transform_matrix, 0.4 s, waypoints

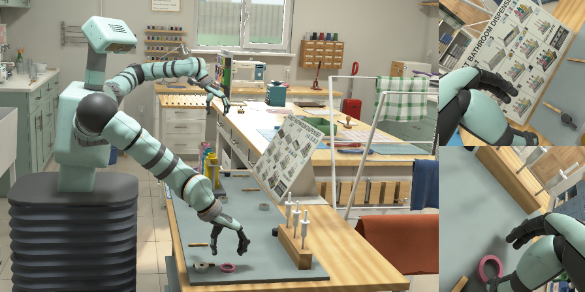R 403 -510 62, 0 1 -100, 100 1 0, 52, tips 13 7 104, 20 71 105, 5 72 105. L 496 310 274, 0 -1 -100, -94 35 0, 52, tips 12 -7 104, 20 -71 105, 5 -72 105. Base. Camera 161 -1685 631, 17 96 -24, 99 -16 5
right matrix: -0.014 1.000 -0.002 0.403 1.000 0.014 0.007 -0.510 0.007 -0.002 -1.000 0.062; gripper: 0.052; thumb: 0.013 0.007 0.104; index: 0.020 0.071 0.105; middle: 0.005 0.072 0.105
left matrix: -0.351 -0.937 0.001 0.496 -0.937 0.351 -0.007 0.310 0.007 -0.003 -1.000 0.274; gripper: 0.052; thumb: 0.012 -0.007 0.104; index: 0.020 -0.071 0.105; middle: 0.005 -0.072 0.105
base: 0.000 0.000 0.000

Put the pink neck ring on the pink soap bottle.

right matrix: -0.002 1.000 -0.004 0.400 1.000 0.002 0.003 -0.517 0.003 -0.004 -1.000 0.043; gripper: 0.053; thumb: 0.013 0.006 0.105
left matrix: -0.342 -0.940 0.002 0.497 -0.940 0.342 0.001 0.313 -0.002 -0.002 -1.000 0.276; thumb: 0.013 -0.007 0.104; index: 0.020 -0.072 0.105
